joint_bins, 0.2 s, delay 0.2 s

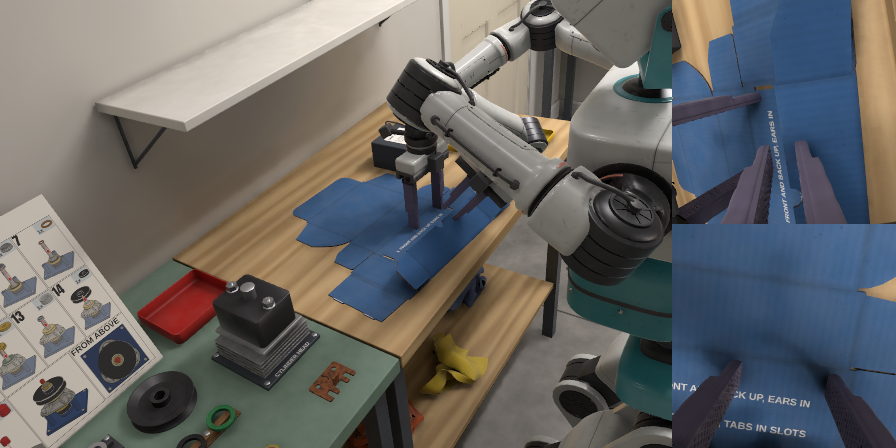R joints 103 20 -117 84 -75 69 65, 502 -95 15, 1 0 -100, -11 -99 0, 81. L joints 114 -10 -118 110 -115 69 32, 425 -82 55, 61 -6 -79, -78 9 -62, 23. Torso joints 291. Base. Camera -83 848 761, 56 -61 -56, -79 -59 -15

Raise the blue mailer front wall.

128 128 128 128 128 128 128 161 128 128 128 128 128 128 128 47 128 128 128 128
